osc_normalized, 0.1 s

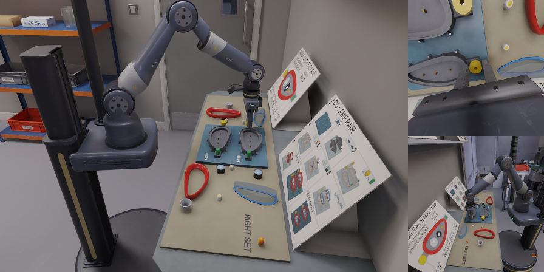R 566 67 60, 1 0 -100, 11 99 0, 32. Base. Camera 307 -953 625, 6 85 -52, 100 -7 -1

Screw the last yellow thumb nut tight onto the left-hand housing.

[-0.001, -0.003, 0.001, 0.000, 0.000, 0.000, 0.70, 0.000, 0.000, 0.000]
